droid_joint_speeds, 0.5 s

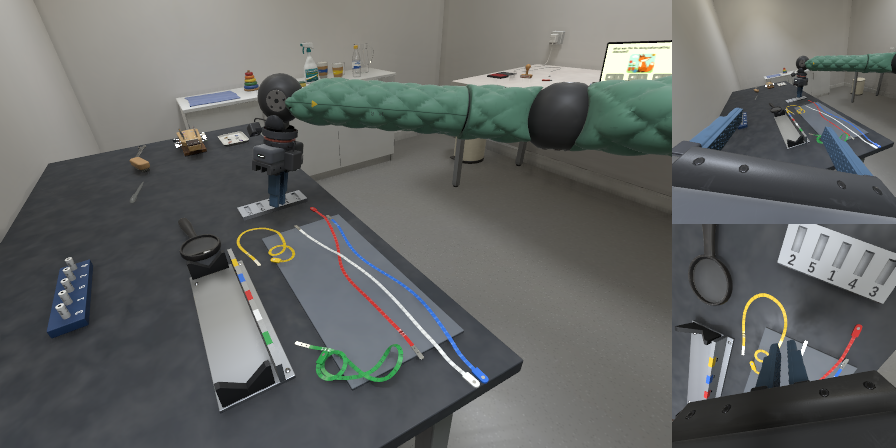R joints 76 31 -67 64 -101 87 25, 1018 -242 82, 10 18 -98, 9 -98 -17, 11. L joints 9 35 11 139 -107 56 -32, 628 266 269, 71 -70 -7, -67 -64 -37, 110. Torso joints 572. Base. Camera 516 231 426, 51 -68 -52, -83 -56 -8

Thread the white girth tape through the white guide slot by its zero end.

[0.05, -0.09, -0.04, -0.20, 0.16, 0.49, 0.68, 0.90, 0.00, 0.00, 0.00, 0.00, 0.00, 0.00, 0.00, 0.00, 0.000, 0.000, 0.000, 0.000]
